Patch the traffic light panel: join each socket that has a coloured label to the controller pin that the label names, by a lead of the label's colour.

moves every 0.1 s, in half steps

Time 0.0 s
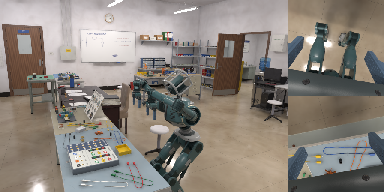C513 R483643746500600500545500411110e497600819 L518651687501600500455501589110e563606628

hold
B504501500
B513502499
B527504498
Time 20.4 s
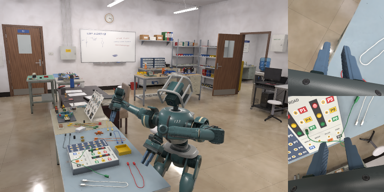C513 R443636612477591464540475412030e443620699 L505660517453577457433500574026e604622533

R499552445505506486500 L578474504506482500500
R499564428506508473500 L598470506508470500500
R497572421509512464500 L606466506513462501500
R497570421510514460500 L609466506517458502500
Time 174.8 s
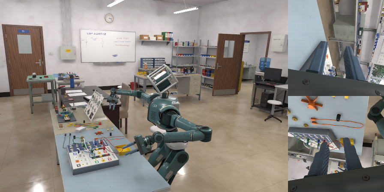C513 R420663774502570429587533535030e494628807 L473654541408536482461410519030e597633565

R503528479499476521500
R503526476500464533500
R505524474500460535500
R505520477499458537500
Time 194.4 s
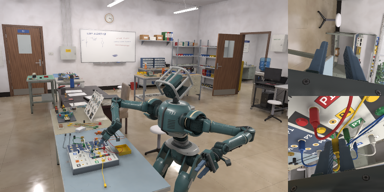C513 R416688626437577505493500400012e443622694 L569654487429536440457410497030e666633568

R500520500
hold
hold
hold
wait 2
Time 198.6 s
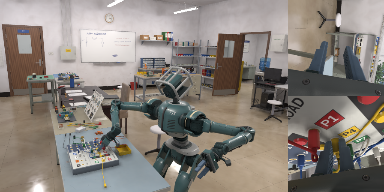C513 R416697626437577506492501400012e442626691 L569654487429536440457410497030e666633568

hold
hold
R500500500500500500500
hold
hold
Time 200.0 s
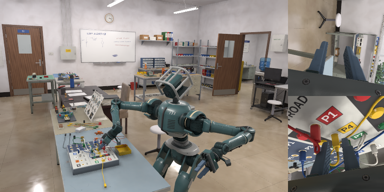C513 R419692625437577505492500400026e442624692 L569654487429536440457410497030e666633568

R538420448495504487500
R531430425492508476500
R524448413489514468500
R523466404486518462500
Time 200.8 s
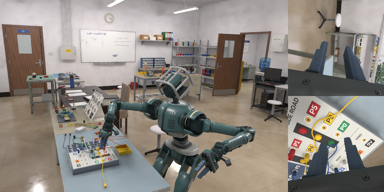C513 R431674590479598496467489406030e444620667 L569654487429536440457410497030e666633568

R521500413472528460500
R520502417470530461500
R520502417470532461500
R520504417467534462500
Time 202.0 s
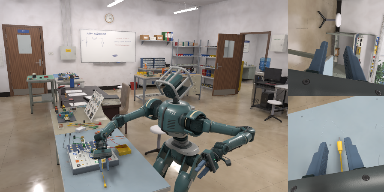C513 R444691540524570432407497464030e453648649 L569654487429536440457410497030e666633568

R508576474488514489500
R504556484494508495500
R503534491
R500514497
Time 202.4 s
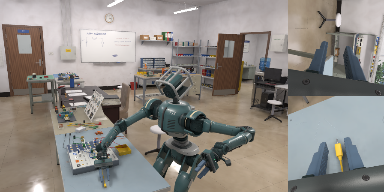C513 R445703536522565427404501471030e457656646 L569654487429536440457410497030e666633568

hold
R499500501
hold
R500504500
R500516500499498501500
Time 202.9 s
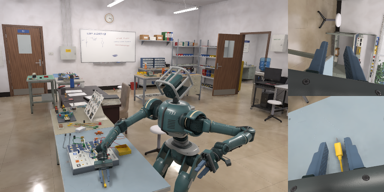C513 R445704536522565427404500471030e457657646 L569654487429536440457410497030e666633568

R500524500
R500524500
R500520500
R500516500
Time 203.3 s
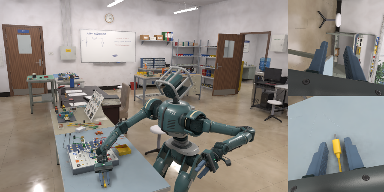C513 R445709536523565427405500470030e459659645 L569654487429536440457410497030e666633568

R499510499
R500506500
R500504500
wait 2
R500504500500500500470
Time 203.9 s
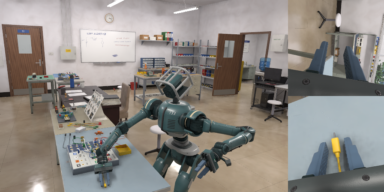C513 R445710536523564427405500470030e460660645 L569654487429536440457410497030e666633568

hold
hold
hold
hold
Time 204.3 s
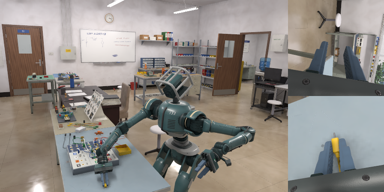C513 R445710536523564427405500470012e460660645 L569654487429536440457410497030e666633568

hold
R497496500
R497476500
R499448501503504497500
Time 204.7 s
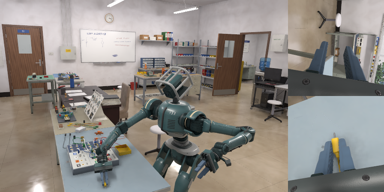C513 R445706536523564427404500470012e459659645 L569654487429536440457410497030e666633568

R497422509504510490500
R495410517506516481500e463450528
R492408523510520474500e466444531
R490410526512524470500
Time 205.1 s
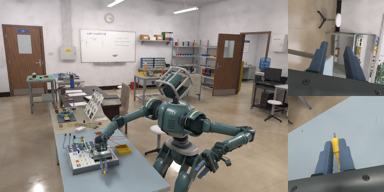C513 R443688540522565428403515484012e452649651 L569654487429536440457410497030e666633568

R487414529512528467500
R487418532511530464500
R487422534513532463500
R486428536513532463500
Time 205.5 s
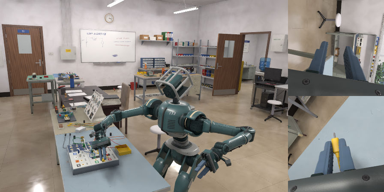C513 R440670547523566428409541508012e447639658 L569654487429536440457410497030e666633568

R480436542513534463500
R476442549514534461500
R475452556514536461500
R473464562513536460500
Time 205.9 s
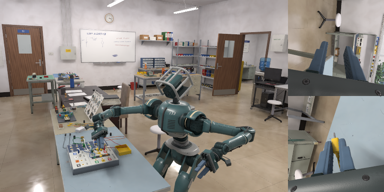C513 R435659558522567429430562535012e444632667 L569654487429536440457410497030e666633568

R470474568514538458500
R469482569515538460500
R469492569514538461500
R469500569514538461500
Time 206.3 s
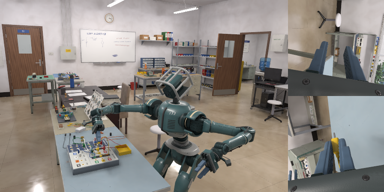C513 R428655573522567429463573558012e442630680 L569654487429536440457410497030e666633568

R467506571514540458500
R469508572514540458500
R467512573514540461500
R466514572514540461500
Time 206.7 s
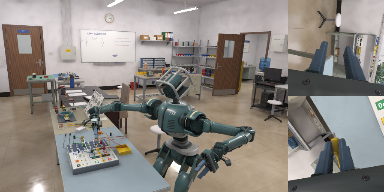C513 R421657588520568430504571570012e442630692 L569654487429536440457410497030e666633568

R466514572514540461500
R467514573514540461500
R467514576516542463500
R465514579516542463500e512492549
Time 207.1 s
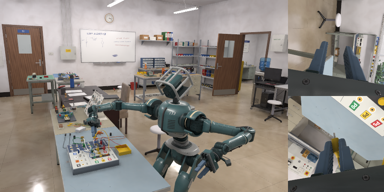C513 R414660604518570431545556569012e444630703 L569654487429536440457410497030e666633568

R462514579513542463500e512492546
R462514579513542463500
R462516582513542466500
R461514586514540467500
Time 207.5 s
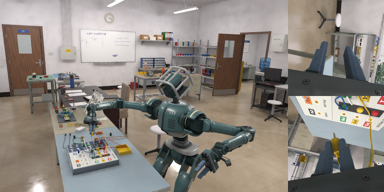C513 R406663622516572432577534554012e447629713 L569654487429536440457410497030e666633568

R460516591513540468500
R457520594513538468500
R454522597513536471500
R455530595512534476500
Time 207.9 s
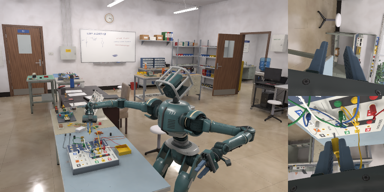C513 R396668642513575435594510532012e450629719 L569654487429536440457410497030e666633568

R458552589509530478500
R467572571506522484500
R480582539
R491580516
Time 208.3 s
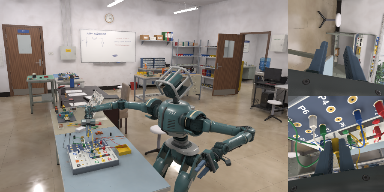C513 R390683655512576437598500519012e451632721 L569654487429536440457410497030e666633568

R497560503
R499536501500502500500
R500516500
hold
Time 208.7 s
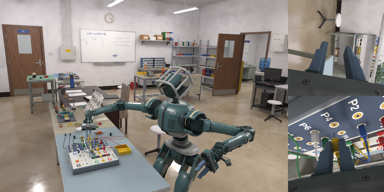C513 R390690655512576437598500519012e451635720 L569654487429536440457410497030e666633568

hold
hold
R501510501
R504520501
R503518500
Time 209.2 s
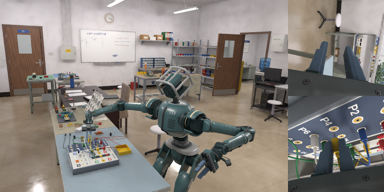C513 R390693655512576437598500519012e451635720 L569654487429536440457410497030e666633568

R500510500
R500508500
R500508500
R500510500
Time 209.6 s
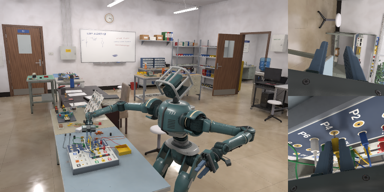C513 R390694655512576437598500519012e451636720 L569654487429536440457410497030e666633568

R500512500
hold
hold
hold
R500512500
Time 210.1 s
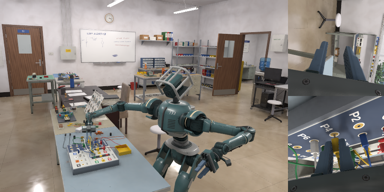C513 R391695655512576436598500519012e451636720 L569654487429536440457410497030e666633568

R500518500
R500522500
R500522500
R501528501
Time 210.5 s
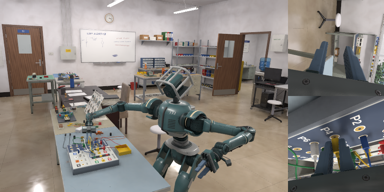C513 R391696655511575435598501519012e451637719 L569654487429536440457410497030e666632568

R501530501
R501530501
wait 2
R501532501
R503532503
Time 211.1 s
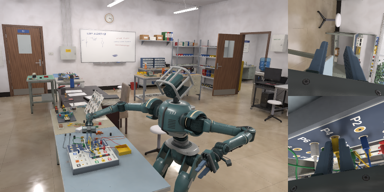C513 R391696655511575435598501518012e451637720 L569654487429536440457410497030e666633568

hold
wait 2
R503532503
R504536504
R504540504
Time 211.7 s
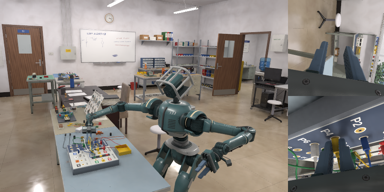C513 R391697655511575434598502518012e451638720 L569654487429536440457410497030e666633568

R504544504
hold
hold
R506550505
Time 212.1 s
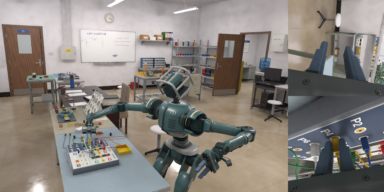C513 R391697655511574434598502518012e451638720 L570654487429536440457410497030e666632568

R506554505
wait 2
R507550507
hold
R506546505
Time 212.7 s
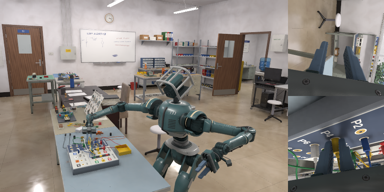C513 R391697655510574433598502518012e451638720 L570654487429536440457410497030e666633568

R503528503
R500510500
R500500500
R500496500
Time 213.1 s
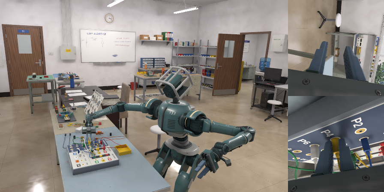C513 R391697655512576436598500519012e451638719 L569654487429536440457410497030e666633568

R499494501
hold
hold
hold
R500498500500500500500
hold
hold
hold
R500500500
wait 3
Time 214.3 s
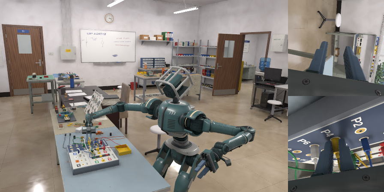C513 R391697655512577437598500519012e451637719 L569654487429536440457410497030e666633568

R500500500500500500510
R500500500500500500509
hold
hold
R500498503
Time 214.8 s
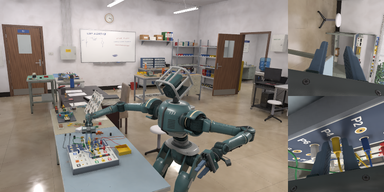C513 R390697655512577437598500519021e451637719 L569654487429536440457410497030e666633568

R499482513
R497460524499500501500
R493436531499498501500
R493418531501496501500
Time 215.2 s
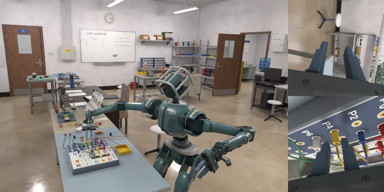C513 R390689659512576436598501519021e452635722 L569654487429536440457410497030e666633568

R495406526
R498404520500500500500
R499412513499502499500
R499426510
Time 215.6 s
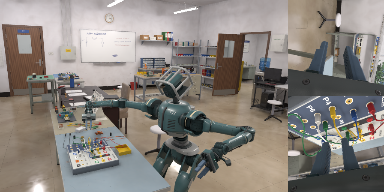C513 R389669664512577437598501520021e453630724 L569654487429536440457410497030e666633568

R499446507
R500466503
R500486500
hold
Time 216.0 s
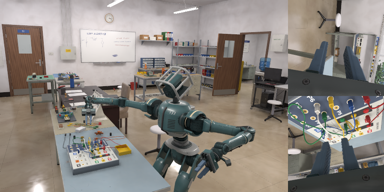C513 R389661665512577437598501519021e453628724 L569654487429536440457410497030e666633568

R500500500
hold
hold
hold
R500502500
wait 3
B500499500
